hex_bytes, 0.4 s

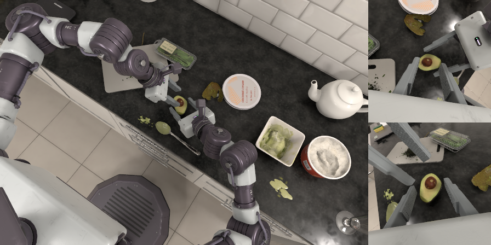R 34 758 330, -44 52 74, 86 1 51, 66. L 21 715 340, 57 82 -4, -6 0 -100, 46. Camera 789, 6 94 33, 100 -6 0

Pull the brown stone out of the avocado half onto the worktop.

7D480C8B582981A7F169A8037EC91774E8098EB8E7
